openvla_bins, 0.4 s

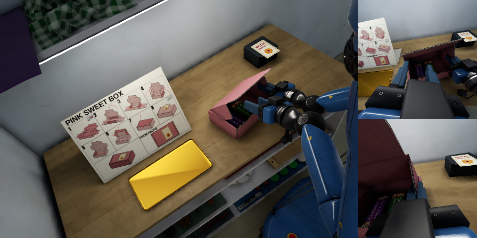R 339 -136 1081, -59 -40 70, 75 -60 29, 6. L 257 -52 895, -42 -31 85, 91 -23 36, 46. Base. Camera 927, -19 -59 -78

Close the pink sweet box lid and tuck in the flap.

128 128 128 128 128 128 0 120 86 116 82 140 179 158 128 128 128
